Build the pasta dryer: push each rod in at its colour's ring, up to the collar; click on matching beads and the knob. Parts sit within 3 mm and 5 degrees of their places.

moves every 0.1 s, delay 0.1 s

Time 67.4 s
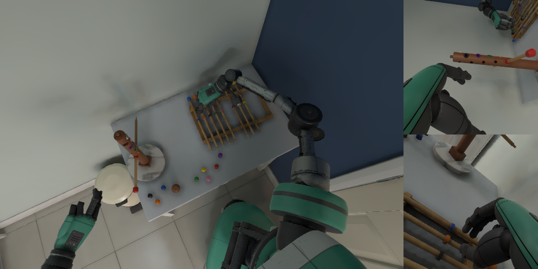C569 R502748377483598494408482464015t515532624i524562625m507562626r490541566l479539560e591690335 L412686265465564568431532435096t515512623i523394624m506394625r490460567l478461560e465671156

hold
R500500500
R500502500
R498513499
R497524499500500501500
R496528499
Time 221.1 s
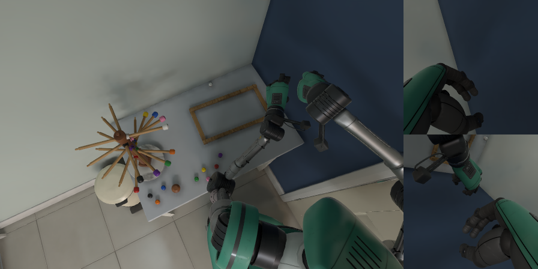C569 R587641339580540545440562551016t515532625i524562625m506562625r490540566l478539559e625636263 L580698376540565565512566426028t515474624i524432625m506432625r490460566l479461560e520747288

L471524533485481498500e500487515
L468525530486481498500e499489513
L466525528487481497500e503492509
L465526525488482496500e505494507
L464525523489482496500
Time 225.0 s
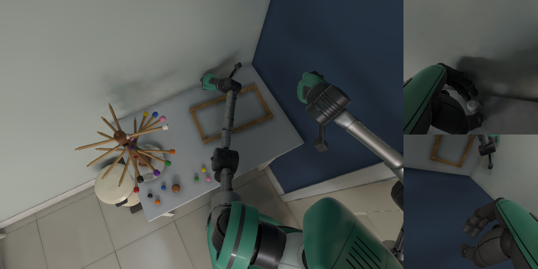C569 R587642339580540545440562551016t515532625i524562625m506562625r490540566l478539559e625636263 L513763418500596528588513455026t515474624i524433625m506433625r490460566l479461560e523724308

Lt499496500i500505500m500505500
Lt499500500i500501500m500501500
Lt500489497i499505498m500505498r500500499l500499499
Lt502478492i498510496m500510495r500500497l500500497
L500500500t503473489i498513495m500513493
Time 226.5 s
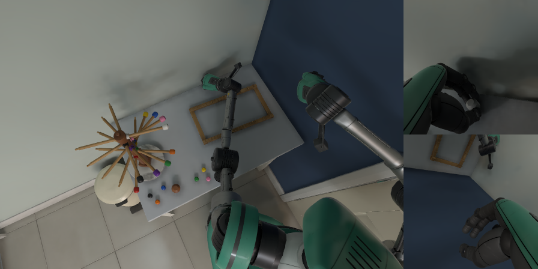C569 R587642339580540545440562550016t515532625i524562625m506562625r490540566l478539559e625636263 L513763418500596528588513455011t516466623i524441624m506439625r490459557l479460552e523724308

L500492500t501487496m500508497r499499499
L500483500t501486495i499506498r499498499
L500478499t501482494i499508498m499510496l500499500
L500484499
L500494499t501481493i498509497m500511495
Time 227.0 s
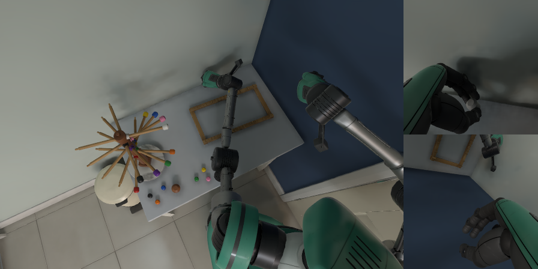C569 R587642339580540545440562551016t515532625i524562625m506562625r490540566l478539559e625636263 L513756418500596528588513455011t516466623i524441625m506439625r490457556l478458551e523724309

Lt501483494i498508497
L500500500t501485495i498507498m500510496
Lt501486495i499506498m499509496
Lt501487496m499508497
R505493507501500501500t500501500i500499500m500499500 L508493494502502500500t500489496i499505498m500507497
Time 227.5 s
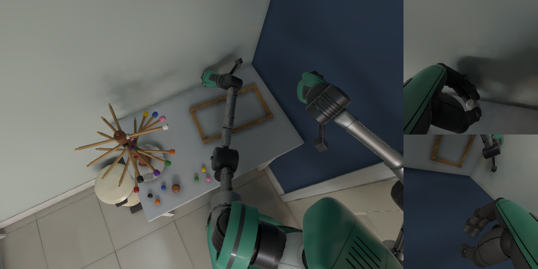C569 R587642339580540545440562550016t515532625i524562625m506562625r490540566l478539559e625636263 L513756418500596528588513455011t516466623i524441625m506439625r490457556l478458551e523723309

R513482521504501504500 L522481482504506500500t500490497i499504498e495526484
R521475530507502507500 L533473472505509501500
R525472530510504508500 L537470468506510501500t501488497m500508497
R521478522509503507500 L537470468506510501500t501486496i498505499m500509497
R511488510506501504500 L537470468505510501500t501485495i498506498
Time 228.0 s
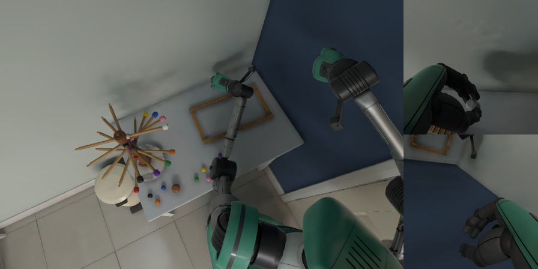C569 R596631351578543546437550559014t515532625i524561625m506561625r490540566l478539559e623637264 L527744407503593536582518445011t516466624i524441624m506439625r490457556l478458551e521735301

L537471468505510501500t501486495
L537471468506510501500t500488496i499505498m499507497e500512487
L537472468506511501500t500490497i499504499e496509490
L537473468506511501500t500491497e493506494
L538474467506511501500e496505495
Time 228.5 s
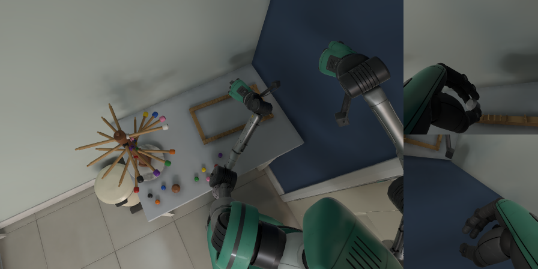C569 R598630352577543547436547561014t515532625i524561625m506561625r490540566l478539559e624637263 L546729390509589545570527434011t516466624i523441625m505439625r490457556l478458551e522743293

L538475467506511502500e501504495
L538475467506511502500i500503499m501506498e506504495
L538476466507512501500e508503496
L539477466507512501500e504501500
L539478467507512501500e499496505
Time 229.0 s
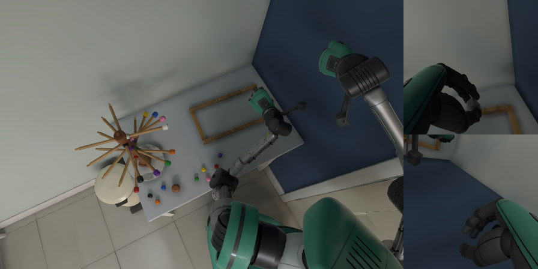C569 R598630352577543547436547561014t515532625i524561625m506561625r490540566l478539559e624637263 L566716373516583553555537425012t516467624i524441625m506439626r490457556l478458551e523745291

L538478466507512501500e501494506
L538480465506512501500e507496503
L539481465507512501500e512498502
L540482465507513501500e514498501
L540483465507513501500e515498501
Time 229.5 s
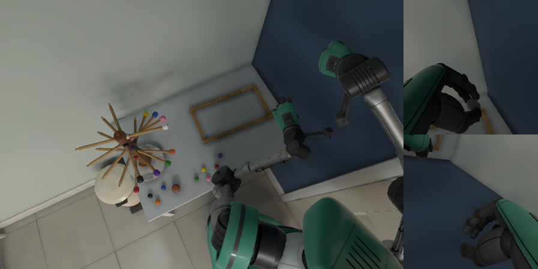C569 R598630352577543547436547561014t515532625i524561625m506561625r490540566l478539559e624637263 L587705355527576559537549421012t516467624i524441625m507439626r490457556l478458551e525743292

L539483465508513501500
L539486465508513502500t500492498m499507497
L539487464508514502500
L540488464508514501500e515496501
L540490463508514501500e515495501
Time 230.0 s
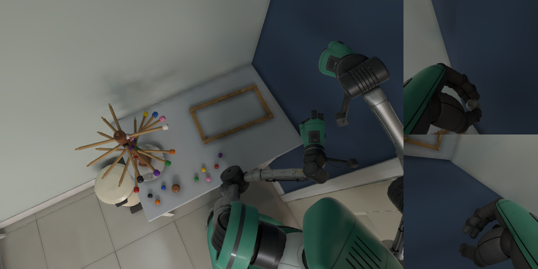C569 R598630352577543547436547561014t515532625i524561625m506561625r490540566l478539559e624637263 L608697336539568562516561422012t515467624i524441625m506439625r490457556l478458551e534742292

L531492471506511501500e512496500
L515496486
hold
L499500501500501500500
Lm500506497
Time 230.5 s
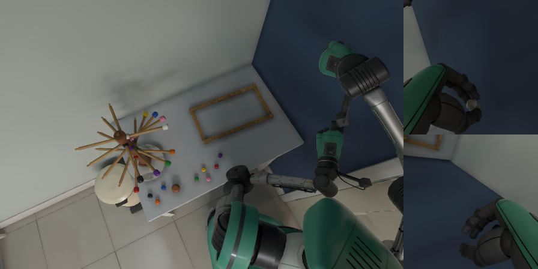C569 R598630352577543547436547561014t515532625i524561625m506561625r490540566l478539559e624637263 L618694326546565561506566425012t515467624i524441625m506439625r490457556l478458551e539741292

L500500500
Lt501491497 B500501502
Lt501490497 B500502510
Lt501489497i499504499 B499504522
Lt500488496m500507497 B499507534
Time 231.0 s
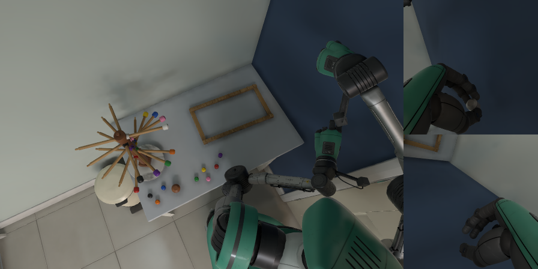C569 R595630353576543549435547560014t515532625i524561625m506561625r490540566l478539559e623637264 L616694327545565562507567426012t516467624i524441625m506440625r490457556l478458551e537741292

Li499505498 B498510544
B498512554
Lt500489497 B497513563
B497514570
Lt500487496m500508497 B497515575
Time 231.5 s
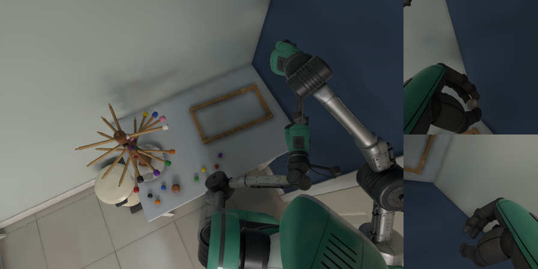C569 R561630356565543562425547546014t515532625i524561625m506561625r490540566l478539559e608637273 L587694335532565569521566428011t516467624i524441624m506440625r490457556l478458551e518741286

B497516578
B497517580
Lt500488496 B497517580
R500499499 B497516578
Li499504499m500507497 B496515574
